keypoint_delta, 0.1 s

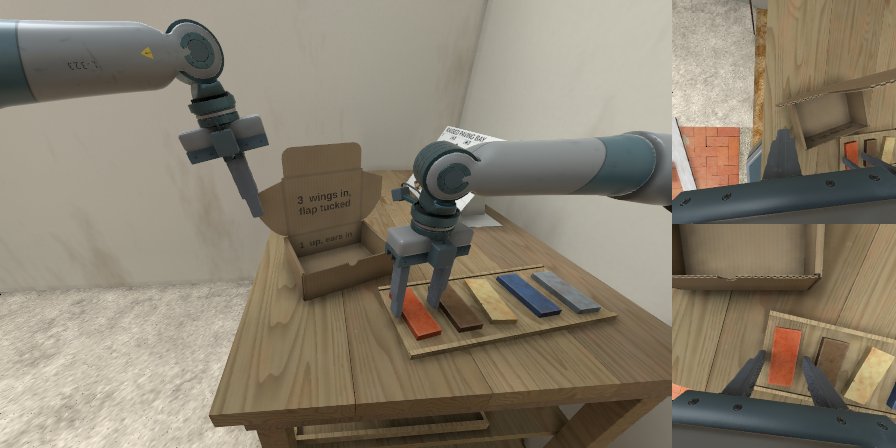R 150 353 327, 0 100 0, 96 0 27, 67. L -160 206 438, 18 98 8, 94 -19 27, 0. Base. Head -8 28. Camera 389, 0 48 88, 100 0 0

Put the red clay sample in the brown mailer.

R500513500499501500499501499 L500500500 B500500500
